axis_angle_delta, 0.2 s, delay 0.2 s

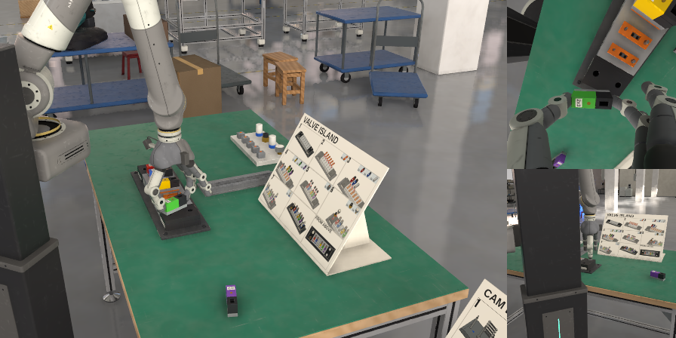R 234 -273 104, -1 0 -100, 93 -37 -1, 63, tips 0 -44 175, 30 95 176, 0 42 178, -30 98 175. Base. Camera -910 -951 809, 84 33 -42, 37 -93 0

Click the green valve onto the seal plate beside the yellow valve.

position: 7.8 5.0 0.9; rotation: 0.03 -0.02 -1.00 16.8; gripper: 4.8; thumb: 0.0 3.3 -1.0; index: 0.0 0.0 0.0; middle: 0.0 -4.9 -1.8; ring: 0.0 0.0 0.0
base: 0.0 0.0 0.0
